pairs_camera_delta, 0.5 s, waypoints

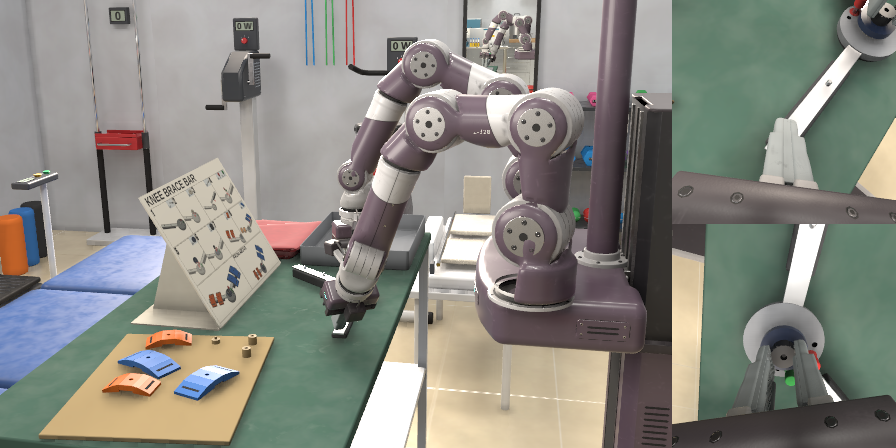R 44 113 1718, 2 96 26, -98 8 -20, 23. L 5 185 1532, -20 57 79, 94 -11 31, 0. Base. Camera 614, -2 -96 -26

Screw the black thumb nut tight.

R: position x=-1 y=+0 z=-1 rotation rx=+1.3 ry=+61.2 rz=+16.9 grip=-6 | L: position x=+1 y=+3 z=+1 rotation rx=-0.1 ry=+0.0 rz=-0.2 | base forward=+0 left=+0 turn_left=+0.0
